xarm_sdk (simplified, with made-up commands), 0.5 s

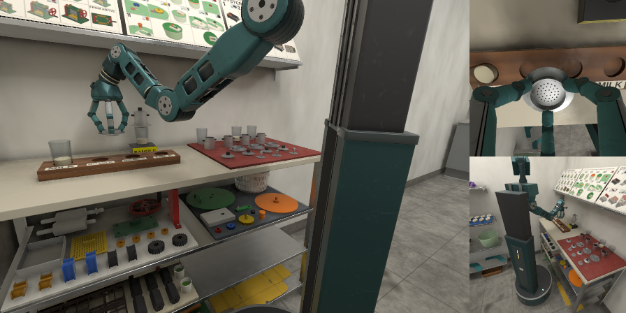R 626 -142 141, -1 0 -100, -98 -21 1, 52, tips 0 -34 152, 30 17 152, -30 17 152. Base. Camera 34 527 266, 21 -94 -26, -97 -22 3
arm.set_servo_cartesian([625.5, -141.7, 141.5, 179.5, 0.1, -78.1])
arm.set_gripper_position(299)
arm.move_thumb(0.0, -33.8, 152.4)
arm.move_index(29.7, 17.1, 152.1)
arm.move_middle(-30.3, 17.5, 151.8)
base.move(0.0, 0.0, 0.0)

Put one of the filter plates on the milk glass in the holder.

arm.set_servo_cartesian([712.1, -59.8, 151.3, 180.0, 0.2, -76.0])
arm.set_gripper_position(213)
arm.move_thumb(0.0, -22.0, 148.7)
arm.move_index(15.4, 8.6, 146.7)
arm.move_middle(-17.3, 10.0, 147.2)
